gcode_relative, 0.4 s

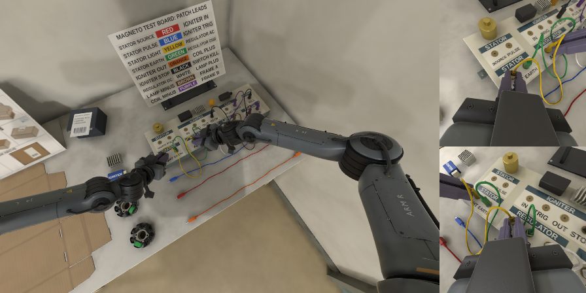R 549 82 62, 22 70 -67, 95 -30 0, 11. L 482 213 64, 70 -22 -67, -30 -95 0, 11. Base. Head -3 66. Camera 220 -2 737, 40 -2 -92, -5 -100 0

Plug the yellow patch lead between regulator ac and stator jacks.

T1 G91 G1 X3.1 Y3.1 Z6.5 A1.2 B-0.7 C-0.2 S0.0
T2 G91 G1 X-0.5 Y-0.2 Z0.0 A0.0 B0.2 C0.1 S0.0
